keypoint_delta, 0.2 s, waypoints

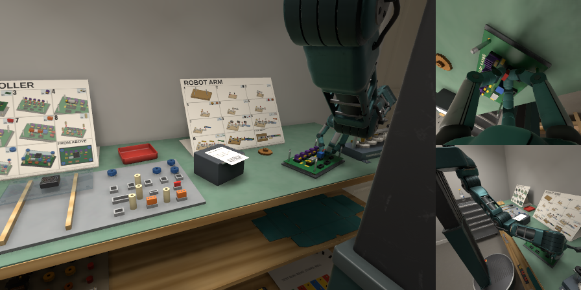R 402 328 805, -30 96 0, 58 18 -79, 0, tips 0 -13 152, 5 3 148, -5 3 149. Base. Camera 365, 1 36 93, 100 -3 0

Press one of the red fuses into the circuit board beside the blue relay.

R499513503491496512512502483t500525485i478487482m522487482 B500500500
